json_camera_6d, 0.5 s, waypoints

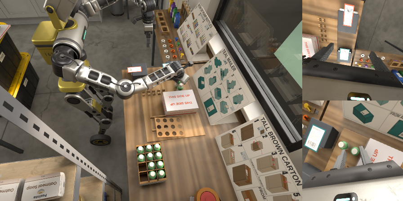R 196 -129 1050, 32 19 93, 71 61 -36, 41. L -22 -388 1036, -4 55 84, -8 -84 54, 110. Base. Camera 948, 4 -55 -84
{"right": {"position": [0.196, -0.129, 1.050], "rotation": [0.632, -0.772, -0.061, 0.707, 0.607, -0.363], "gripper": 0.041}, "left": {"position": [-0.022, -0.388, 1.036], "rotation": [-0.997, 0.044, -0.071, -0.075, -0.835, 0.544], "gripper": 0.110}, "base": [0.000, 0.000, 0.000]}

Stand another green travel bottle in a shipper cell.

{"right": {"position": [0.197, -0.103, 1.087], "rotation": [0.630, -0.775, -0.058, 0.707, 0.602, -0.371], "gripper": 0.041}, "left": {"position": [-0.022, -0.388, 1.036], "rotation": [-0.997, 0.044, -0.071, -0.075, -0.835, 0.545], "gripper": 0.110}, "base": [0.000, 0.000, 0.000]}
